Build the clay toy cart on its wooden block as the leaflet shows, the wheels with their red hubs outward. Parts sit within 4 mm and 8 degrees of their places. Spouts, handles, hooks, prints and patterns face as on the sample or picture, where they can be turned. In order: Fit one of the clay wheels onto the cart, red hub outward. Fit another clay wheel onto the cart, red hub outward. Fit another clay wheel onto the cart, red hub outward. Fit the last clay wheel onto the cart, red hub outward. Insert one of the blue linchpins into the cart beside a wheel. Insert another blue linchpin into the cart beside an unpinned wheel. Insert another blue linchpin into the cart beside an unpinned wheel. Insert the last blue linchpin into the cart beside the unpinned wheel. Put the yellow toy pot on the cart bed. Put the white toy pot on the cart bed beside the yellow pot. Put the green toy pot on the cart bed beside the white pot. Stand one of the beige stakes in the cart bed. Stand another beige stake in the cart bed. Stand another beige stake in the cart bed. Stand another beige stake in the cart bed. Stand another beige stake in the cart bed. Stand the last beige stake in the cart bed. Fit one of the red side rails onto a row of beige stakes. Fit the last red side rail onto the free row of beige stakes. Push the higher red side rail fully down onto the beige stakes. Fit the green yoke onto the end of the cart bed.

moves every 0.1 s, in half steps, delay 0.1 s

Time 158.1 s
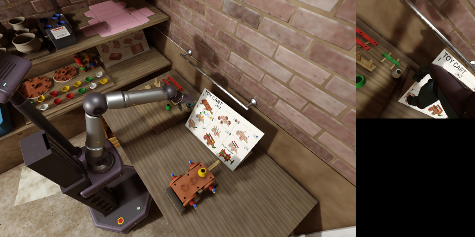C554 R515724443502600499581499559045t515517625i524576625m506577625r490541566l478539560e419650383

R537544604
R530568575e547546567
R519588541502500501500
R507586514
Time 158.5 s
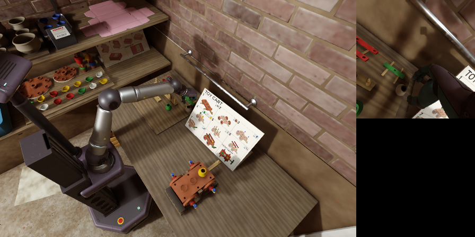C554 R520736459500600500581500559045t515517625i524576625m506577625r490541566l478539560e428658394

R502572501
R499546497
R499524497
hold
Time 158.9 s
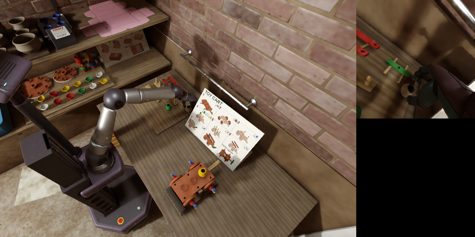C554 R521744459500600500581500559045t515517625i524576625m506577625r490541566l478539560e430660396

hold
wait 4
R502498496
hold
hold
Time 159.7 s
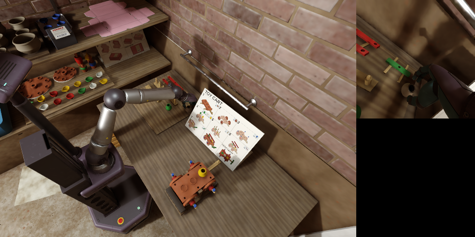C554 R521745459500600500581500559045t515517625i524576625m506577625r490541566l478539560e430660396

R499498497
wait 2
R499510497
R499522497
R499532497
R499530497
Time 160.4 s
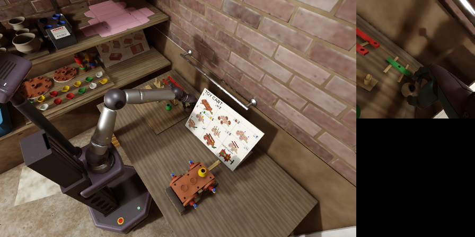C554 R521747459500600500581500559045t515517625i524576625m506577625r490541566l478539560e431661397

hold
R499508497
R499500497500500500500
hold
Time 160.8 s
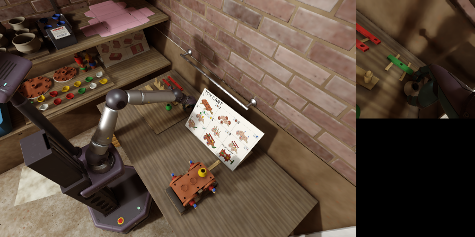C554 R521750459500600500581500559045t515517625i524576625m506577625r490541566l478539560e432661397

hold
R501498498t500506500i500495500m500495500
hold
Rt500506500i500495500m500495500
Rt500506500i500495500m500495500
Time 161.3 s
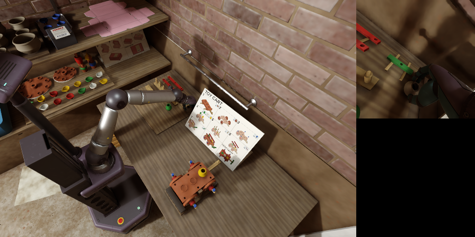C554 R521750459500600500581500559035t515522625i524571625m506572625r490541566l478539560e432661397

R499498497t500505500i500495500m500495500
Rt500506500i500495500m500495500
Rt500506500i500495500m500495500
Rt500506499i500495500m500495500
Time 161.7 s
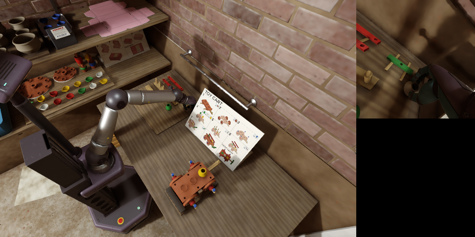C554 R521750459500600500581500559024t515527625i524565626m506567626r490541566l478539560e432661397

Rt500501499i500495500m500500499
Rt500506498i499498499m500497498
Rt501511497i499497499m500495498r500500498l501501498
Rm500496499r500500497
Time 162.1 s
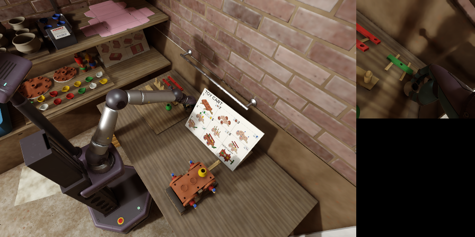C554 R521750459500600500581500559022t515528624i524564626m506566625r490540565l479539560e432661397

Rl501500497
Rm500495498r500500497l501500497
Rt501509498r500500497
Ri499496498l500500498
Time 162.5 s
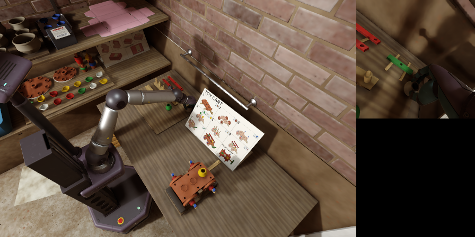C554 R521750458500600500581500559022t515529624i524565626m506567625r490540561l479539556e432661397

Rr500500497l500500498
hold
R499496497r500501497l500501498
R499478497
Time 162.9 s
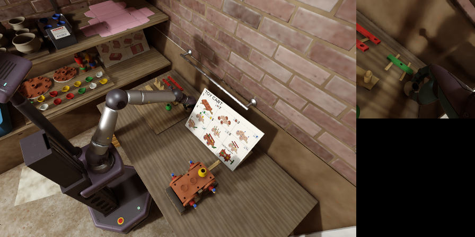C554 R521750458500600500581500559022t515529624i524565625m506567625r490541559l479540554e432661397

R499456497
R501432498r499501499l500501499
R499418497
R494402489
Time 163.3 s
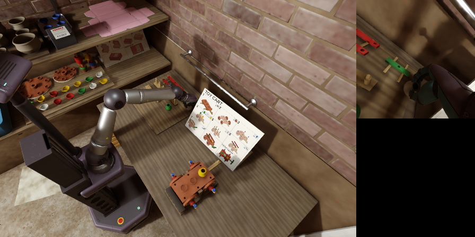C554 R521739458500600500581500559021t515529624i524565625m506566625r490542557l478541552e429659395

R487394475
R473410442
R459440410499500497500
R455468386
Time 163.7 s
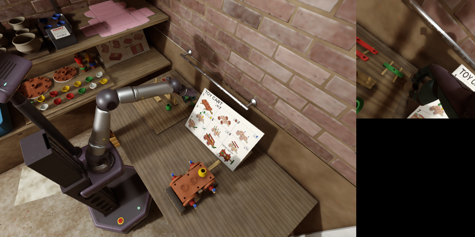C554 R517725450501600500581499559021t515529624i524565625m506566625r490542557l478541552e422653387

R462480375
R478482372
R491482369500500500500
R502482367i500495499m500494498r500501499l500500499
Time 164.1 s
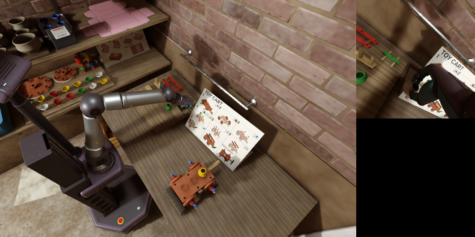C554 R512722428502600500581498559021t515529624i524565625m506566625r490542557l478541552e413647374

R509482368t501508498i500496499
R511480367
R513480368499500497500
R511478367
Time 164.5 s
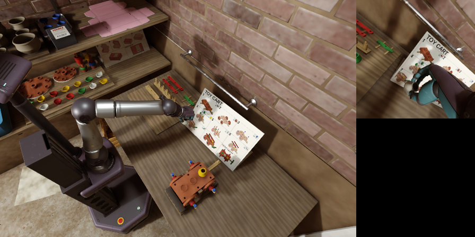C554 R514719405502600500581498559021t515529624i524565625m507566625r490543556l478541551e409645367

R510480369
R510480369
R510480369
R511480367
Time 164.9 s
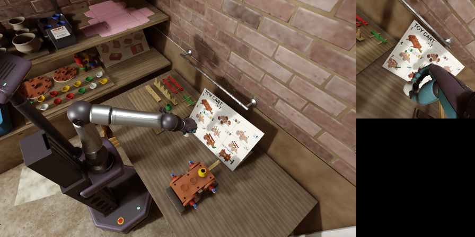C554 R516715382503600500581498559021t515529624i524565625m507566625r490543556l478541551e408644364

R513480368501500498500
R513480368
R510480369
R510480369498500499500
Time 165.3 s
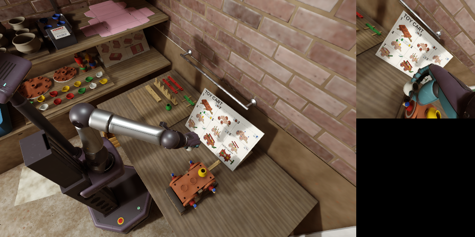C554 R518712359504600500581497559021t515529624i524565625m507566625r490543556l478541551e412645361

R510480369
R512480370499500497500
R511484371
R509502392
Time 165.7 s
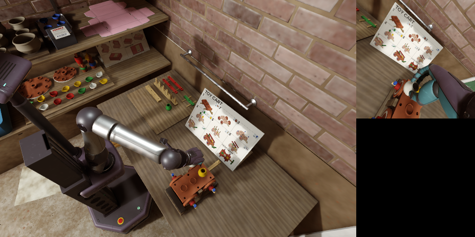C554 R521709336505600500581496559021t515529624i524565625m507566625r490543556l478541551e420647357

R506522417
R503538453
R501542478e520508496
R498530495e510504502
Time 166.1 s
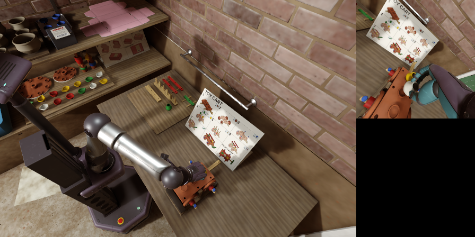C554 R522714325505600500581496559021t515529624i524565625m507566625r490543556l478541551e426650353

Re505500504
R497502501
hold
hold
hold
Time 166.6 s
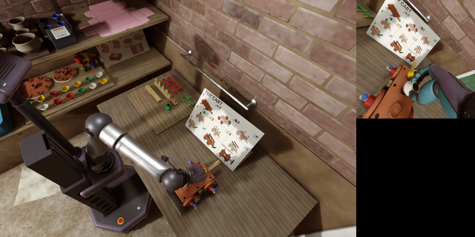C554 R522716325505600500581496559021t515529624i524565625m507566625r490543556l478541551e426650353

hold
R497500501
R497500503
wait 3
R496508500497500497500
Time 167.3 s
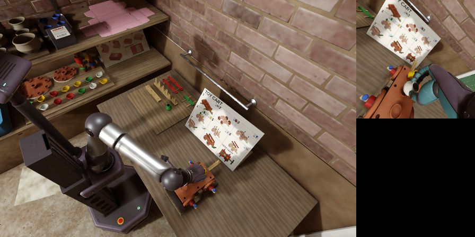C554 R521716325505600500581496559021t515529624i524565625m507566625r490543556l478541551e426650354

R494518499496500494500
R496522500496500494500
R496520498498500495500
R498512499
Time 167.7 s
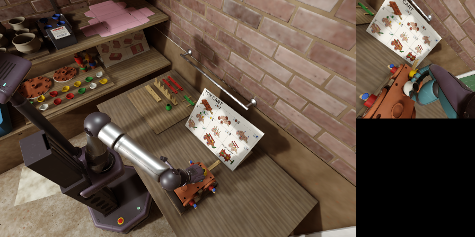C554 R521720325508600498580495559021t515529624i524565625m507566625r490543556l478541551e425649354

hold
hold
hold
Rt501506499i499497500m499495499
Rt500502500i500499500m500498500
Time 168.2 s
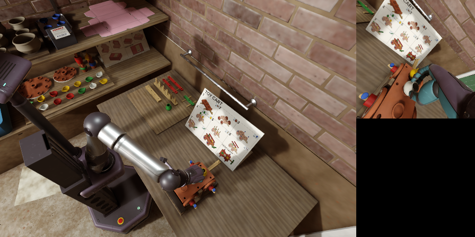C554 R521721325509600497580494559021t515529624i524565625m507566625r490543556l478541551e425649354

Rt500499500i500501500m500501500
Rt500497500i500503500m501504500
Rt500495500i500505500m500506500
Rt500489500i500511500m500510500r500499502l500499501
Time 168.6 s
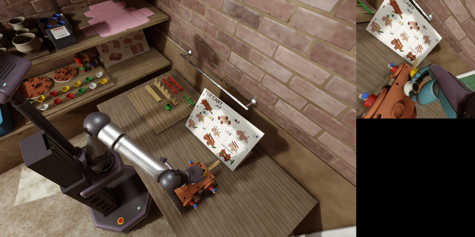C554 R521721325509600497580494559027t515526625i524568625m507569625r490543556l478541551e425649354

Rt500491500i500508500m500507500r500498506l501498505
Rr500499505l500499504
Rr500499503l501499503
Rr500500502l500500502
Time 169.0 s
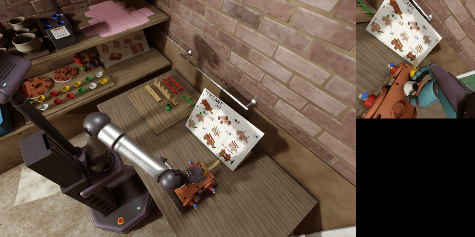C554 R521721325509600497580494559043t515517625i524576625m507576625r490541561l478540555e425649354

R498496499i500501500r500500502
R498478499r500500502
R497458501r500500502l501500502
R495444515r500500502
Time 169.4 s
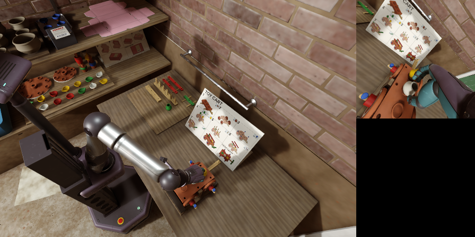C554 R521716325509600497580494559044t515517625i524576625m507576625r490541564l478539558e424649354

R488446536r500500502
R479470572501500503500l500500501
R471498603r500499501l500500501
R467518623
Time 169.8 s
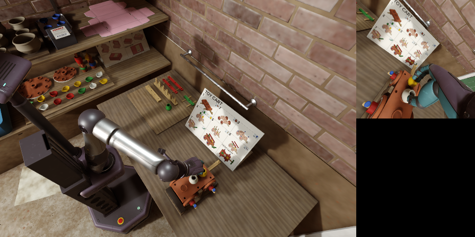C554 R518712338508600498581495559044t515517625i524576625m507576625r490540566l478539559e417646358

R464524629499500502500
R464524630501500503500
R464526629
R464526629501500503500
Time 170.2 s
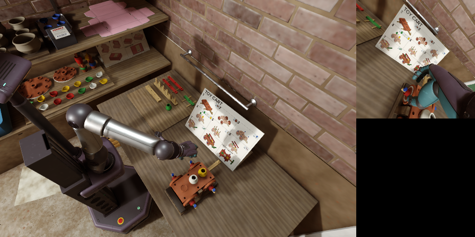C554 R513716359507600498581496559044t515517625i524576625m507576625r490540566l478539559e406644361

R464526629
R464524629501498503500
R464524629
R464526629501500503500
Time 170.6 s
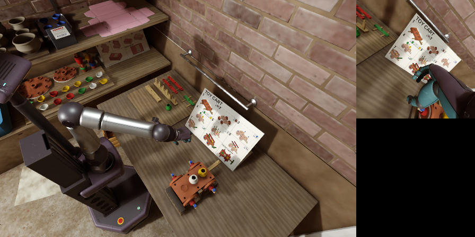C554 R507721381505600498580497559044t515517625i524576625m507576625r490540566l478539559e400643362

R464526629
R464526629501500503500
R465524627
R465526627
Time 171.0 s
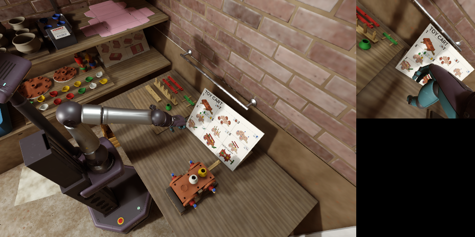C554 R501726404504600498581498559044t515517625i524576625m507576625r490540566l478539559e399643363

R465526627501500503500
R464526629
R466524629
R464526629504500502500
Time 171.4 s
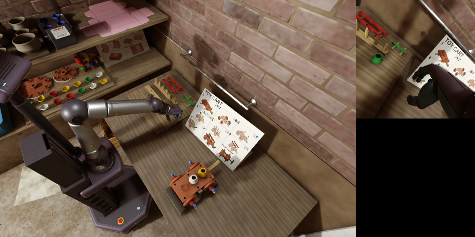C554 R494731430502600498580499559044t515517625i524576625m507576625r490540566l478539559e404644367

R466524629
R465526627503502503500
R466526625
R470532611
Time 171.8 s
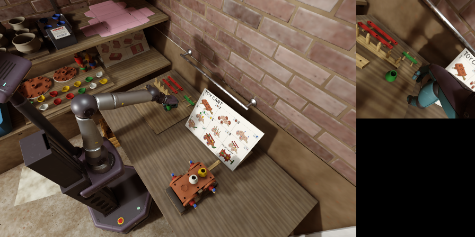C554 R489735450501600499581500559044t515517625i524576625m507576625r490540566l478539559e409646377

R474538592502500501500
R484544556
R491544525
R498530504
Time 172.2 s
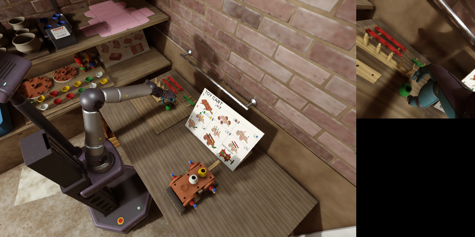C554 R485744463500600500581500559044t515517625i524576625m507576625r490540566l478539559e412649387

hold
hold
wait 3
R500500496
R501500494
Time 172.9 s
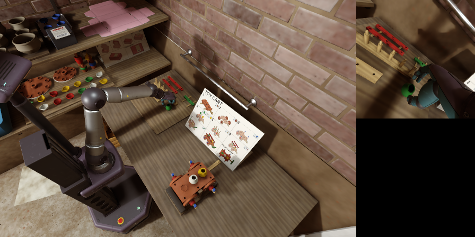C554 R486745463500600500581500559044t515517625i524576625m507576625r490540566l478539559e412649387

hold
hold
hold
R501510498
R501522498
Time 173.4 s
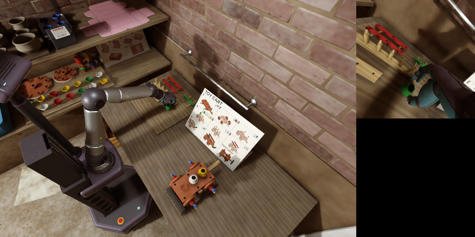C554 R486745462500600500581500559044t515517625i524576625m507576625r490540566l478539559e412649387

R501530498
R498528499
R498516499
R499508497
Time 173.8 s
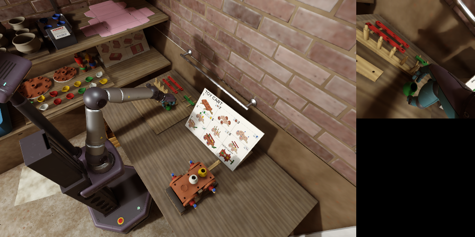C554 R486750463500600500581500559044t515517625i524576625m507576625r490540566l478539559e414651390

hold
hold
hold
Rt500506500i500495500m500495500
hold
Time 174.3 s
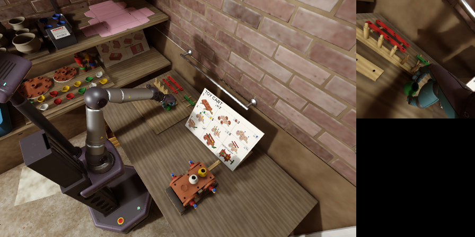C554 R486750462500600500581500559044t515517625i524576625m507576625r490540566l478539559e414651390

Ri500495500m500495500
Rt500505500i500495500m500494500
Rt500505500i500495500m500495500
Rt500505500i500495500m500494500
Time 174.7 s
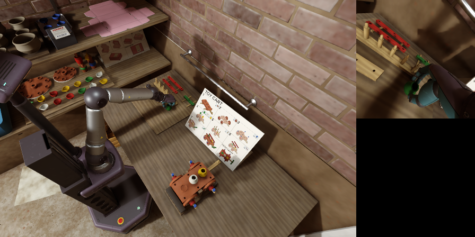C554 R486750462500600500581500559029t515525625i524569625m507568626r490540566l478539559e414651390

Rt500505500i500495500m500494500
Rt500505500i500495500m500500499
Rt500501499i499495500m500501499
Rt500503499i499499500m500497499
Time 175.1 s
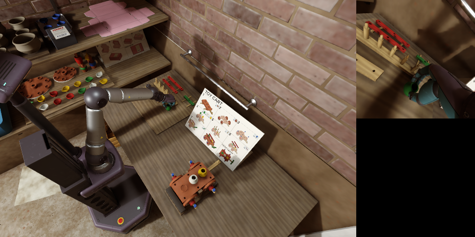C554 R486750463501600500581500559023t515527625i524565626m507566625r490540566l478539559e414651390

Rt500508498i499497499m499494499r500500499l501500499
Rr500500497l501500497
Rm500496499
Rt501508498i500497499m500495498r500500497
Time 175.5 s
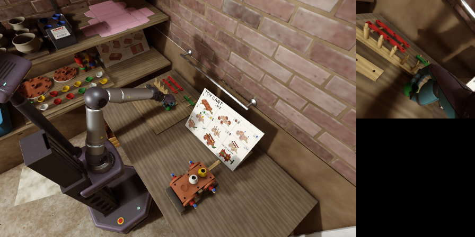C554 R486750463501600500581499559022t515528625i524564626m506565626r490540564l479539558e414651390

Rt501509498i499496499m500494498r500500497l500500498
Rl500500498
Rr500500497l500501498
Rt501510498m500493498r500501497l501501498
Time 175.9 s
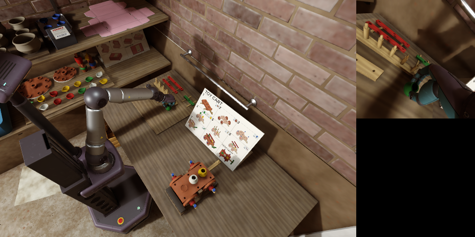C554 R486750463501600500581499559021t515528625i523564626m506565626r490540560l479540554e414651390

R499496497t501512497i499495498l501501498
R499478497m500492497r500501498l500501498
R499458497t501510497m500493497r500501498l500501498
R501434492t501508498i500496499m500494498
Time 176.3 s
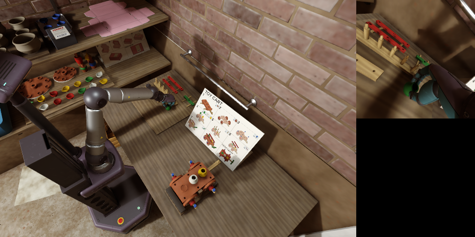C554 R486748462500600500581500559021t515528625i523564625m506565626r490541558l479541552e413650388

R505424480r500501499l500501499
R514434445t501510498r499501499
R522450407
R528466379r499501499
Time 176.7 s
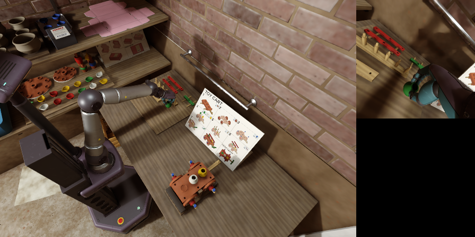C554 R488736455501600500581500559021t515528625i524564625m507565626r490542556l478542551e410647380

R532470370m499493497r500501499
R530472369
R530470369499500497500
R529472371t500511497
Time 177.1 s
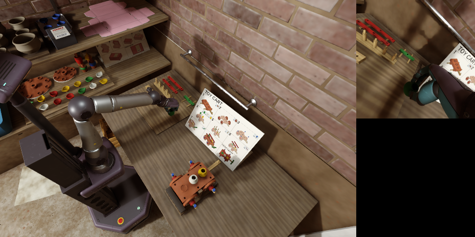C554 R493731432501600500581499559021t516528625i524564625m506564626r490543556l478542551e405644368

R528472368i499496499
R528472368
R527470367m500492497
R526472369i499495499
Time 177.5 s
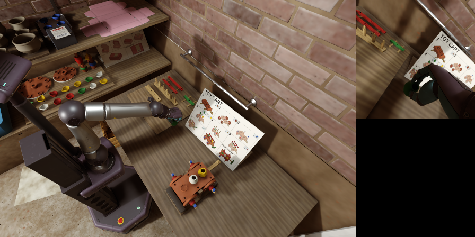C554 R498727409502600500581499559020t515529624i524564625m506564626r490543556l478542551e399643363

R523472370499498497500t500511497
R522472367
R520470367
R518472368
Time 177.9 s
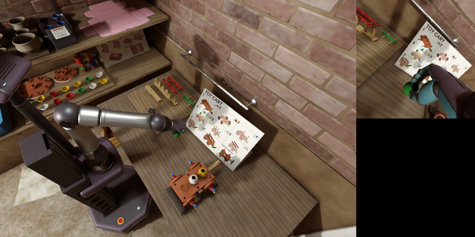C554 R502722386503600500580498559020t515529624i524563625m506564626r490543556l478542551e397643361

R518472368
R516472367501500498500
R514472366
R513472368
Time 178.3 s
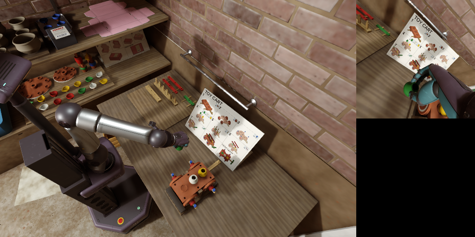C554 R505717363504600500580497559020t515529624i524563625m506564626r490543556l478542551e400643361

R513472368
R513472368498500499500
R513474368
R513474368499500497500
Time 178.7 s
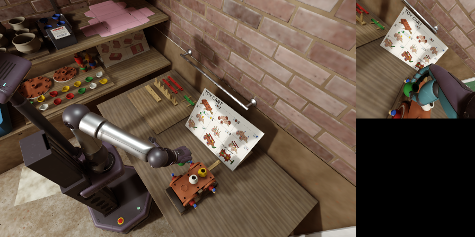C554 R507712339504600500580497559020t515529624i524563625m506564626r490543556l478542551e408644359

R513476372
R510494389
R508516414
R503534449
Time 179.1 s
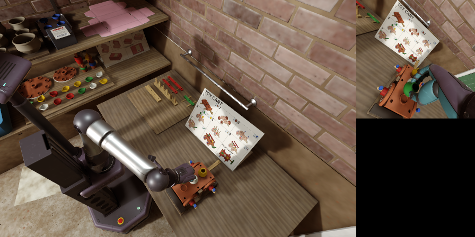C554 R510711319505600500580496559020t515529624i524563625m506564626r490543556l478542551e419647354

R502540477
R498530495
hold
hold
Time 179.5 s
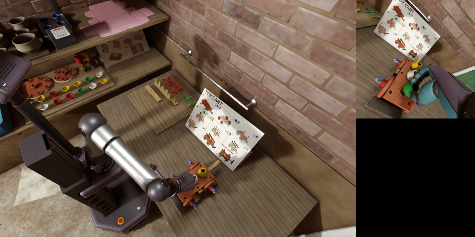C554 R510716316505600500580496559020t515529624i524563625m506564626r490543556l478542551e421648352

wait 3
R499498502m500491496
R498498504
hold
hold
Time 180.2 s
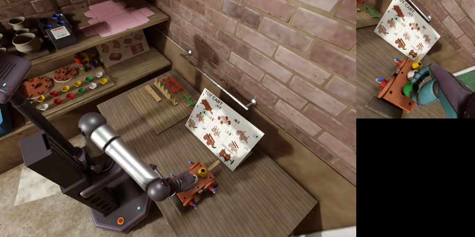C554 R510716317505600500580496559020t515528624i524563625m506564625r490543556l478542551e421648352

hold
R498510499502500496500
R498520499501500494500
R496524498
R497520501
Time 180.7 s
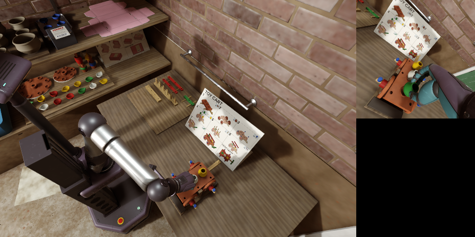C554 R510718317507600500580494559020t515528624i524563625m506564625r490543556l478542551e421648352

R497512501
hold
hold
hold
